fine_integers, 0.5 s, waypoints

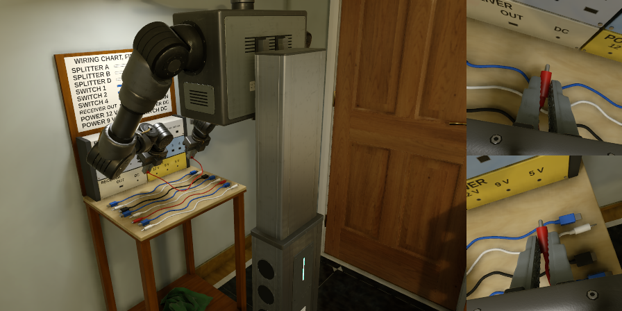R 530 -160 119, 57 -4 -82, -8 -100 0, 11. L 553 57 112, 58 3 -82, 5 -100 0, 11. Base. Camera -638 748 656, 66 -67 -35, -72 -70 -3
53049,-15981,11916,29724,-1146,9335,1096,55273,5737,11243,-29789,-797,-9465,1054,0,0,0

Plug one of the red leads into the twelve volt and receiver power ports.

53092,-15944,11939,29727,-1171,9337,9,59850,4719,5114,-29948,-90,-9497,0,-15,0,0
